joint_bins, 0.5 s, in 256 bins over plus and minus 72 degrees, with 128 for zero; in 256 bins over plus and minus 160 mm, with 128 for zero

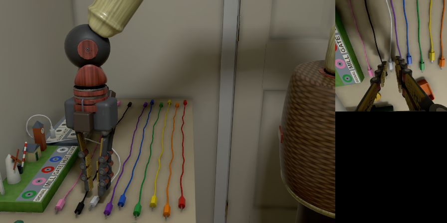R joints -30 40 27 74 7 37 -65, 609 350 46, 0 8 -100, -100 2 0, 21. Torso joints 252. Base. Camera 342 902 433, 19 -91 -36, -98 -20 -1

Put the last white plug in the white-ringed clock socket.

128 130 128 127 128 127 128 41 128 128 128 128
